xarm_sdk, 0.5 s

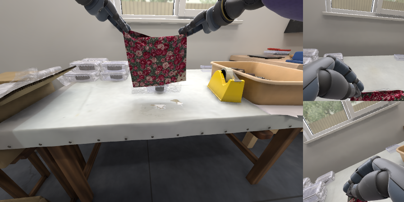R 714 -168 1021, 46 76 -46, 85 -52 -1, 0, tips 18 40 106, 26 41 107, 7 41 107. L 721 37 1030, 10 -68 -72, -99 -14 -1, 0, tips 16 -38 106, 26 -42 107, 7 -42 107. Head -6 27. Camera 263 -9 989, 88 -9 -47, -10 -100 0
right.set_servo_cartesian([714.5, -168.3, 1020.9, -179.2, -62.7, 58.0])
right.set_gripper_position(0)
right.move_thumb(18.0, 40.3, 105.5)
right.move_index(26.3, 41.2, 107.2)
right.move_middle(7.2, 41.2, 107.2)
left.set_servo_cartesian([720.5, 37.1, 1030.4, -179.5, -43.8, -82.2])
left.set_gripper_position(0)
left.move_thumb(16.3, -37.8, 106.3)
left.move_index(26.3, -41.6, 107.4)
left.move_middle(7.2, -41.6, 107.4)
head.move(-5.6, 27.5)

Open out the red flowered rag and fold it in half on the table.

right.set_servo_cartesian([714.4, -168.2, 1020.6, -179.3, -62.7, 58.1])
right.move_thumb(21.8, 72.4, 86.2)
right.move_index(26.3, 18.5, 90.9)
right.move_middle(7.2, 27.6, 98.9)
left.set_servo_cartesian([720.7, 37.9, 1030.2, -179.5, -43.8, -82.2])
left.move_thumb(22.1, -73.7, 86.2)
left.move_index(26.3, -18.1, 91.0)
left.move_middle(7.2, -27.1, 99.0)
